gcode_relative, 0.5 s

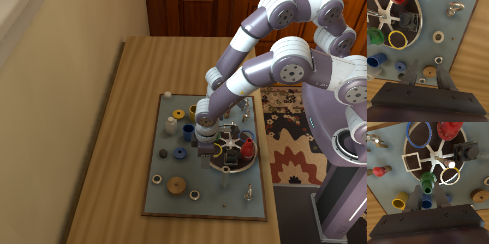R 457 -28 927, 0 -1 -100, 1 100 -1, 33. L 491 154 960, 0 0 -100, 2 100 0, 46. Base. Camera 506 795 1873, 5 -66 -75, -100 -5 -3

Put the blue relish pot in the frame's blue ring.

T1 G91 G1 X45.5 Y-32.5 Z15.5 A0.2 B-8.2 C19.1 S64.8
T2 G91 G1 X16.6 Y-53.9 Z-14.1 A0.0 B-2.6 C4.3 S65.1
